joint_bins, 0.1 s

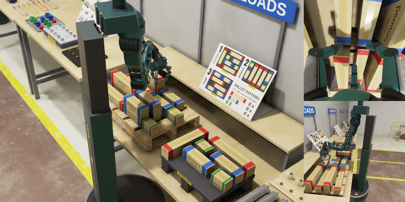R joints -61 19 99 -38 -99 -123, 340 329 261, 0 -1 -100, -99 15 0, 76, tips 0 -42 152, 37 21 152, -46 27 153. Torso joints 720. Base. Camera -377 -1626 1520, 27 78 -56, 94 -33 -1

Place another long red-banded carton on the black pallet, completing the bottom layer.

122 139 111 128 135 128 130 128 128 128 128 128 128 128 128 128 128 128 128 128
